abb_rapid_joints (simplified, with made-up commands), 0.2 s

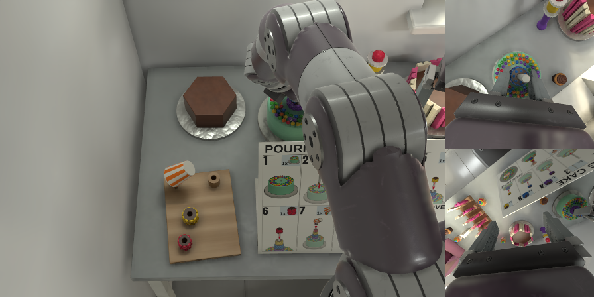R joints -20 15 27 118 0 20 54, 340 -86 307, 0 0 -100, 55 83 0, 94. L joints -2 65 31 57 70 27 58, 570 72 124, 25 -44 -86, -87 -49 0, 40. Torso joints 783. Base. Camera -1 359 1004, 47 -10 -87, -26 -97 -3
T_ROB_R: MoveAbsJ [-20.2,14.9,27.1,118.1,0.0,20.1,53.6], v10, fine, tool0;
T_ROB_R: g_MoveTo 94.0;
T_ROB_L: MoveAbsJ [-2.3,64.7,31.2,56.9,70.3,27.3,57.7], v10, fine, tool0;
T_ROB_L: g_MoveTo 39.5;
Set_torso [782.7];
Set_base [0.0,0.0,0.0];

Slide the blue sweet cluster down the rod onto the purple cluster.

T_ROB_R: MoveAbsJ [-20.2,14.8,27.1,118.2,0.0,20.0,53.6], v10, fine, tool0;
T_ROB_L: MoveAbsJ [-2.2,64.7,31.3,56.8,70.5,27.3,57.5], v10, fine, tool0;
T_ROB_L: g_MoveTo 54.5;
Set_base [0.0,-0.2,0.0];
